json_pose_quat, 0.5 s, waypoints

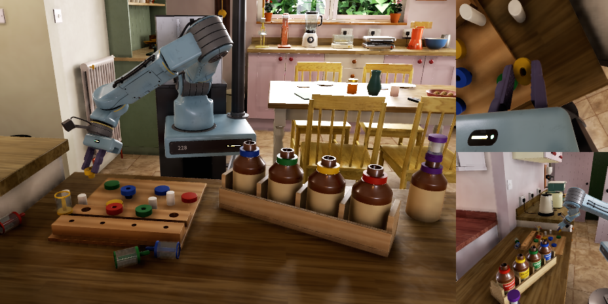R 448 -308 65, 45 -34 -83, -59 -80 0, 24. Base. Camera 1453 -63 464, -93 13 -35, 13 99 1
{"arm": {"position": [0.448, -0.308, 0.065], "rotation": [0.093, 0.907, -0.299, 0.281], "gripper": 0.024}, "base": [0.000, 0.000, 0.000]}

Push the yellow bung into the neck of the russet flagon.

{"arm": {"position": [0.517, -0.151, 0.156], "rotation": [0.059, 0.937, -0.185, 0.290], "gripper": 0.019}}
